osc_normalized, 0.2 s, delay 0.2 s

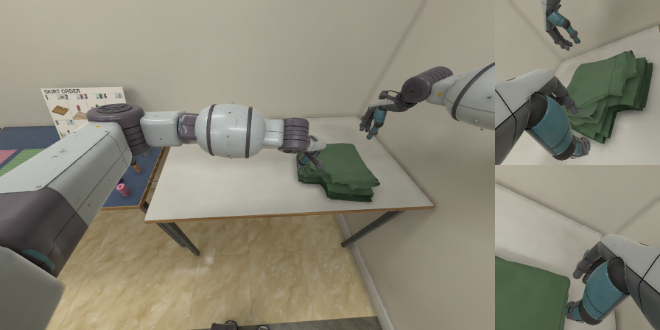R 837 -459 205, -15 1 -99, 99 -8 -15, 46, tips 22 24 153, 30 91 155, 6 91 154. L 652 -182 167, 13 -5 -99, -72 68 -13, 30, tips 22 -23 153, 22 -93 155, 9 -54 93. Base. Camera 192 8 662, 65 7 -76, 11 -99 0

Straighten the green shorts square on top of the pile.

[0.000, 0.000, 0.000, 0.000, 0.000, 0.000, 0.22, 0.000, 0.000, 0.000, 0.000, 0.000, 0.000, 0.000, 0.000, 0.000, -0.022, -0.176, -0.036, 0.039, 0.004, -0.110, 0.60, 0.000, 0.000, 0.000, 0.000, 0.000, 0.000, 0.000, 0.000, 0.000, 0.000, 0.000, 0.000]
